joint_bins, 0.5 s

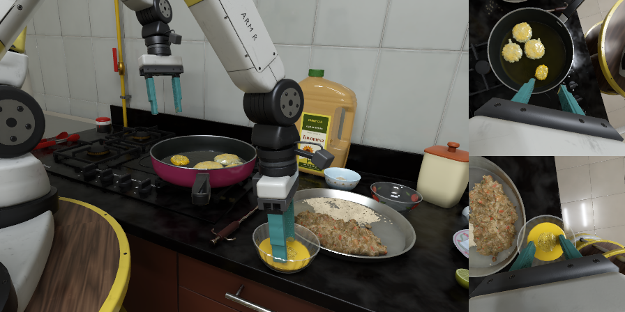R joints -39 36 -27 114 -3 30 60, 561 -47 895, 13 -11 -99, -66 -75 0, 58. L joints 45 6 4 110 7 65 -120, 407 397 1064, 7 -25 -97, -97 -25 0, 58. Camera 306 -454 1229, 32 89 -33, 94 -33 5

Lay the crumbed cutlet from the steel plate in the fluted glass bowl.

114 93 115 130 116 160 130 133 128 128 128 128 128 128 128 136
